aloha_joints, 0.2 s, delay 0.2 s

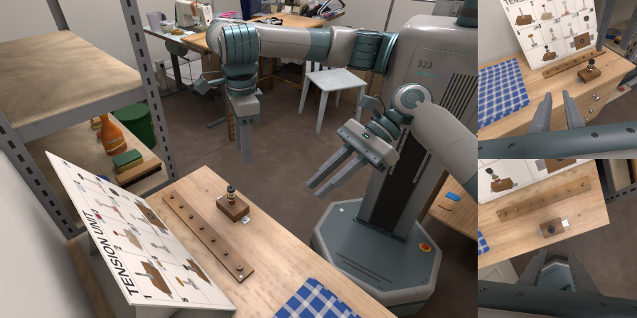R joints 103 54 -88 101 -79 101 89, 586 -339 177, -1 0 -100, -64 -77 0, 50. L joints 73 7 -71 123 -146 97 66, 571 -146 145, 65 -41 -64, -53 -85 0, 24. Torso joints 634. Base. Camera 1024 -2 600, -60 -49 -63, -60 80 -4
[1.274, 0.124, -1.238, 2.144, -2.541, 1.693, 1.146, 0.19, 1.806, 0.936, -1.528, 1.770, -1.383, 1.770, 1.553, 0.39, 0.634, 0.000, 0.000, 0.000]

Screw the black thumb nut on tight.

done
